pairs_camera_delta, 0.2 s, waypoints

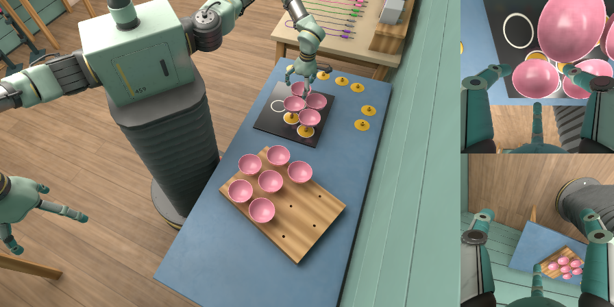R -417 148 616, 8 54 84, 53 -74 42, 142, tips 0 -82 147, 71 41 147, -71 41 147. L 302 -285 1142, 8 53 85, 7 84 -53, 93, tips 0 55 146, 47 -27 147, -47 -27 147. Base. Camera 952, -8 -54 -84

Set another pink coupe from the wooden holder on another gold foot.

R: position x=+0 y=+0 z=+0 rotation rx=+0.0 ry=-0.1 rz=+0.0 | L: position x=-14 y=+14 z=-38 rotation rx=+0.0 ry=-0.6 rz=-0.8 grip=+1 thumb thumb_x=+0 thumb_y=+0 thumb_z=+0 index index_x=+1 index_y=+0 index_z=+0 middle middle_x=-1 middle_y=+0 middle_z=+0 | base forward=+0 left=+0 turn_left=+0.0
